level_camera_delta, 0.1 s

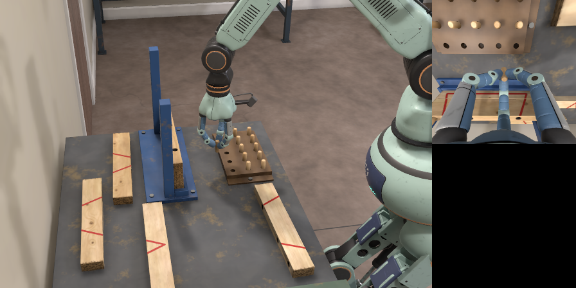R 12 780 1175, 0 100 0, -33 0 -94, 6, tips 0 -11 146, 11 6 146, -9 5 146. Base. Camera 876, 1 56 83, 100 -1 0

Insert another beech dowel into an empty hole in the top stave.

R460467479499500500494t500511494i485492491m515492491 B500500500
